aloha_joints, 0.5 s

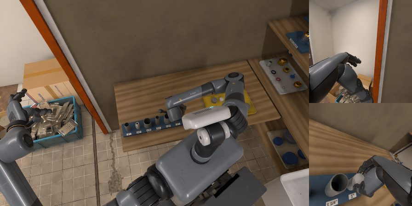R joints 41 64 -67 127 -146 106 -47, 374 -216 87, 0 0 -100, 45 -89 0, 32, tips 19 22 124, 26 70 125, 6 71 124, -14 42 56. L joints 7 82 29 97 -88 56 -143, 567 372 571, 51 -53 -67, -86 -37 -36, 96, tips 17 13 122, 29 -106 123, 6 -107 125, -18 -107 121. Torso joints 747. Camera -19 228 1208, 42 -29 -86, -59 -80 -2
[0.124, 1.424, 0.513, 1.701, -1.532, 0.979, -2.492, 1.00, 0.017, 0.013, 0.122, 0.029, -0.106, 0.123, 0.006, -0.107, 0.125, -0.018, -0.107, 0.121, 0.711, 1.117, -1.168, 2.222, -2.542, 1.853, -0.817, 0.33, 0.019, 0.022, 0.124, 0.026, 0.070, 0.125, 0.006, 0.071, 0.124, -0.014, 0.042, 0.056, 0.747]

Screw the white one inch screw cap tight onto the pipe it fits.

[0.121, 1.421, 0.518, 1.705, -1.533, 0.979, -2.490, 1.00, 0.017, 0.013, 0.122, 0.029, -0.106, 0.124, 0.006, -0.107, 0.125, -0.018, -0.107, 0.121, 1.023, 1.006, -1.429, 1.785, -1.768, 1.821, 0.152, 0.17, 0.021, 0.052, 0.113, 0.025, 0.053, 0.120, 0.006, 0.055, 0.118, -0.013, 0.043, 0.056, 0.747]
